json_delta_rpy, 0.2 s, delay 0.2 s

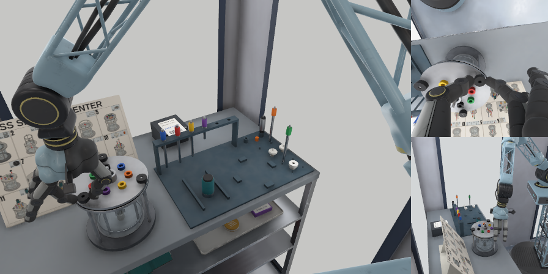R 502 502 203, 14 6 -99, -17 98 4, 23, tips 0 -23 176, 30 107 170, 0 23 178, -30 107 169. Camera 2 285 690, 81 -12 -58, -16 -99 -1

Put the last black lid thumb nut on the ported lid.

{"arm": {"thumb": {"thumb_x": 0.0, "thumb_y": -4.9, "thumb_z": 1.0}, "middle": {"middle_x": 0.0, "middle_y": 6.6, "middle_z": 1.3}, "ring": {"ring_x": 0.0, "ring_y": -0.5, "ring_z": -0.4}}}
